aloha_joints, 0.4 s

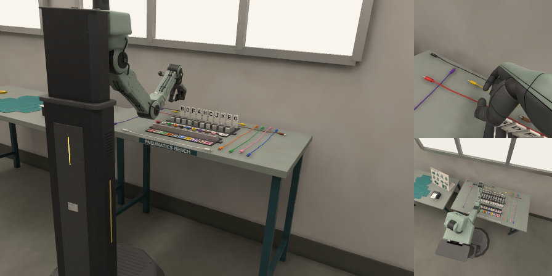R joints 1 44 83 7 -88 13, 815 53 952, 3 24 -97, 99 -12 0, 11, tips 22 35 128, 23 78 131, 8 53 89, -14 48 80. Torso joints 549. Base. Camera -1086 -834 1400, 90 31 -31, 34 -94 7
[0.009, 0.761, 1.453, 0.122, -1.539, 0.234, 0.10, 0.022, 0.035, 0.128, 0.023, 0.078, 0.131, 0.008, 0.053, 0.089, -0.014, 0.048, 0.080, 0.549, 0.000, 0.000, 0.000]

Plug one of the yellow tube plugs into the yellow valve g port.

[0.011, 0.789, 1.383, 0.124, -1.498, 0.227, 0.10, 0.022, 0.035, 0.128, 0.023, 0.079, 0.130, 0.008, 0.053, 0.089, -0.014, 0.048, 0.080, 0.550, 0.000, 0.000, 0.000]
